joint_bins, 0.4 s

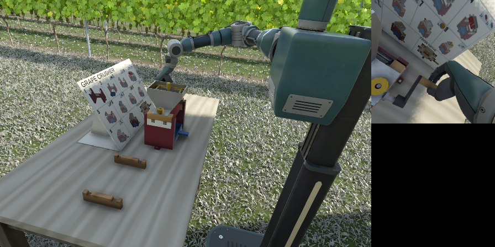R joints 93 66 -109 90 85 -61 23, 527 -357 909, -39 -2 -92, 92 3 -39, 14, tips 14 31 125, 22 60 125, 6 60 125, -10 42 56, -22 42 51. Torso joints 717. Base. Camera 234 674 1325, 16 -86 -48, -97 -22 8

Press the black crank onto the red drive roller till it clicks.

128 127 128 132 126 127 133 1 128 128 128 128 128 128 128 128 128 128 128 128 128 128 128 128 128 128 128
